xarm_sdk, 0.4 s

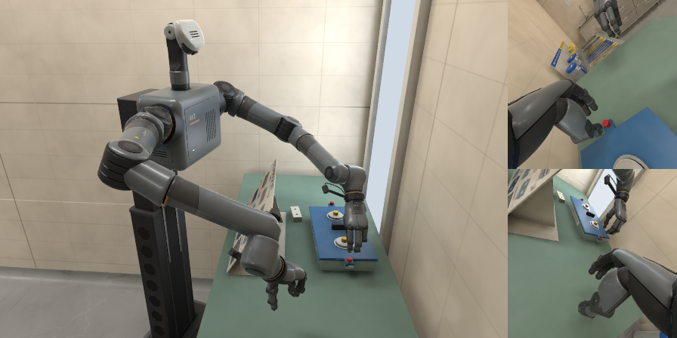R 546 -345 139, 0 1 -100, 39 92 1, 58, tips 16 9 123, 27 83 125, 6 84 124, -13 40 66. L 664 -29 121, 6 -7 -100, -35 93 -9, 26, tips 17 -26 123, 25 -69 124, 6 -69 125, -13 -40 66. Base. Camera 758 -1023 810, -36 84 -40, 92 39 -1
right.set_servo_cartesian([546.2, -345.3, 138.9, 179.6, -0.3, 157.0])
right.set_gripper_position(510)
right.move_thumb(16.4, 9.3, 123.3)
right.move_index(26.9, 83.4, 124.5)
right.move_middle(5.6, 83.6, 124.3)
right.move_ring(-13.1, 40.1, 66.3)
left.set_servo_cartesian([664.5, -28.6, 121.2, -175.1, 2.0, -159.2])
left.set_gripper_position(233)
left.move_thumb(16.8, -25.9, 123.1)
left.move_index(25.5, -68.6, 124.4)
left.move_middle(5.6, -68.8, 124.6)
left.move_ring(-13.1, -40.1, 66.2)
base.move(0.0, 0.0, 0.0)

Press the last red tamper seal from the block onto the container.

right.set_servo_cartesian([546.1, -345.3, 139.0, 179.6, -0.2, 157.0])
right.move_thumb(16.3, 9.4, 123.4)
right.move_index(26.7, 83.6, 124.5)
right.move_middle(5.6, 83.4, 124.2)
right.move_ring(-13.1, 40.1, 66.4)
left.set_servo_cartesian([658.8, -27.4, 166.0, -175.1, 1.9, -159.2])
left.set_gripper_position(487)
left.move_thumb(16.8, -9.5, 123.1)
left.move_index(26.6, -83.8, 124.4)
left.move_middle(5.6, -83.9, 124.6)
left.move_ring(-13.3, -40.1, 65.9)
